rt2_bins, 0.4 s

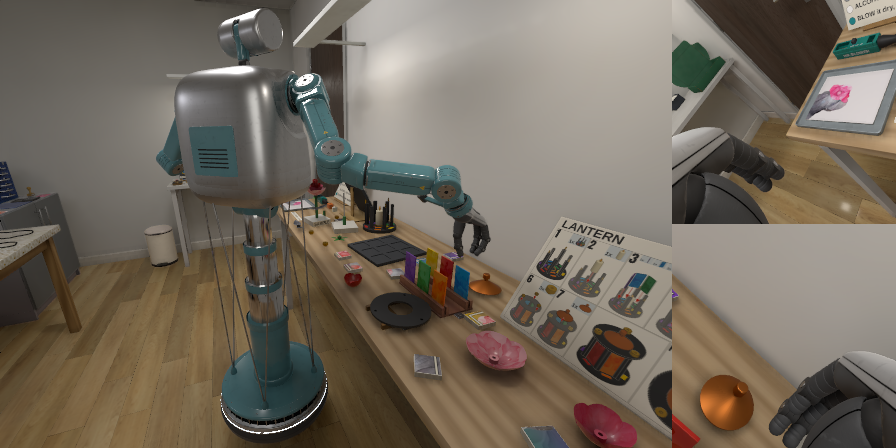R -37 -734 165, 1 1 -100, 70 -71 0, 30, tips 15 25 124, 21 69 125, 4 70 125. L 396 391 243, 0 0 -100, -96 -27 0, 96, tips 15 12 123, 21 -106 124, 4 -106 125. Base. Camera -880 -738 499, 86 40 -31, 42 -91 -3

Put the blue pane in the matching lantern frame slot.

0 128 127 119 128 128 128 177 128 128 128 128 128 128 128 128 128 128 128 128 128 128 128 0 128 128 128 128 128 128 128 128 128 128 128 128
